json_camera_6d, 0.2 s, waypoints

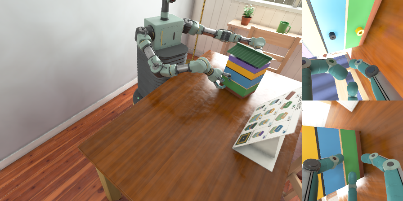R 482 -120 1167, 80 37 47, -60 35 72, 41, tips 0 -28 146, 24 14 147, -25 14 147. L 775 -251 1327, -33 86 -39, -28 31 91, 9, tips 0 0 147, 16 -9 109, -16 -9 108. Base. Camera 807, 3 -74 -68
{"right": {"position": [0.482, -0.120, 1.167], "rotation": [-0.103, 0.857, -0.504, -0.596, 0.353, 0.721], "gripper": 0.041, "thumb": [0.000, -0.028, 0.146], "index": [0.024, 0.014, 0.147], "middle": [-0.025, 0.014, 0.147]}, "left": {"position": [0.775, -0.251, 1.327], "rotation": [-0.901, -0.409, -0.143, -0.283, 0.305, 0.909], "gripper": 0.009, "thumb": [0.000, 0.000, 0.147], "index": [0.016, -0.009, 0.109], "middle": [-0.016, -0.009, 0.108]}, "base": [0.000, 0.000, 0.000]}

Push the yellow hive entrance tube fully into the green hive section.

{"right": {"position": [0.480, -0.122, 1.164], "rotation": [-0.102, 0.855, -0.508, -0.596, 0.356, 0.720], "gripper": 0.041, "thumb": [0.000, -0.028, 0.147], "index": [0.024, 0.014, 0.147], "middle": [-0.025, 0.014, 0.147]}, "left": {"position": [0.786, -0.268, 1.325], "rotation": [-0.902, -0.407, -0.147, -0.287, 0.307, 0.907], "gripper": 0.010, "thumb": [0.000, 0.000, 0.147], "index": [0.016, -0.009, 0.109], "middle": [-0.016, -0.009, 0.109]}, "base": [0.000, 0.000, 0.000]}
